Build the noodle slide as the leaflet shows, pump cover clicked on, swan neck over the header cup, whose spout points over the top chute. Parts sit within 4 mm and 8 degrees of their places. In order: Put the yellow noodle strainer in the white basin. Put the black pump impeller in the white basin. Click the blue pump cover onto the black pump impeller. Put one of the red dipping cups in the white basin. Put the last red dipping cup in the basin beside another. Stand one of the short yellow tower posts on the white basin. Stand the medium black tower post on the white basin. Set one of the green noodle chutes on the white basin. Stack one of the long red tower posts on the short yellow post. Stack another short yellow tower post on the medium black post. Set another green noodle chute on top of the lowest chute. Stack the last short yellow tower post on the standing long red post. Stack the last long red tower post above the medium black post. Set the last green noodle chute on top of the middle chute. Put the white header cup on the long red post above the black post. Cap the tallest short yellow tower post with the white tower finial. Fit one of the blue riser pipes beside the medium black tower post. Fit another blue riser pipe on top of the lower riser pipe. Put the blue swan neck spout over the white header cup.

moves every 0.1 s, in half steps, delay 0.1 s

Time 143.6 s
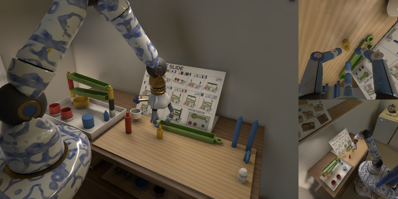C527 R513619430509599515550483585038t500473647i523513647m476514646e459496397

R499538502
R500550500
R500550500
R500542500
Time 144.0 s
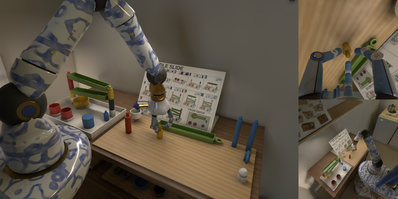C527 R513628430508599515550483585038t500473647i523513647m476514646e465501399

R500530500
R498514499
hold
R500500500
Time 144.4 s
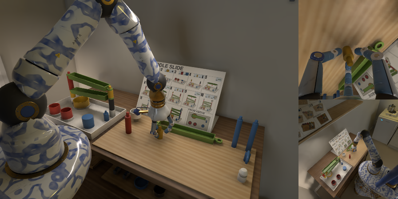C527 R513632430509598515550482585038t500473647i523513647m476514646e468503400

Rt500503500i497499500m502499500
Rt500508500i493496500m507496500
Rt500512500i490494500m510494500
Rt500502499i497498499m502498499
Rt500506497i491495495m508495496
